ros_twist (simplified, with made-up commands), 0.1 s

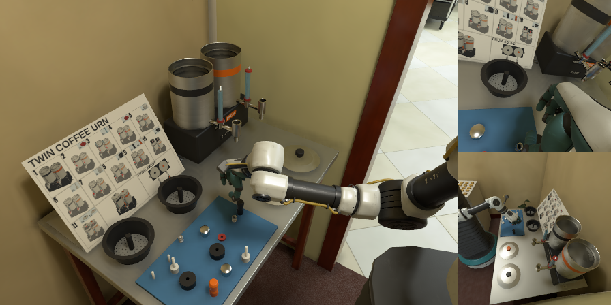R 441 -422 125, 17 11 -98, 57 -82 0, 21, tips 17 22 107, 17 72 108, 6 44 74, -9 40 66, -21 39 59. Base. Camera 311 246 833, 14 -76 -64, -98 -19 1

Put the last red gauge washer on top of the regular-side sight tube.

twist: {linear: {x: 0.009, y: -0.027, z: -0.017}, angular: {x: 0.03, y: 0.01, z: 0.00}}
gripper: {position: 0.021}
thumb: {thumb_x: 0.000, thumb_y: 0.000, thumb_z: 0.000}
index: {index_x: 0.000, index_y: 0.000, index_z: 0.000}
middle: {middle_x: 0.000, middle_y: 0.000, middle_z: 0.000}
ring: {ring_x: 0.000, ring_y: 0.000, ring_z: 0.000}
little: {little_x: 0.000, little_y: 0.000, little_z: 0.000}
cmd_vel: {linear: {x: 0.003, y: -0.006}, angular: {z: 0.00}}
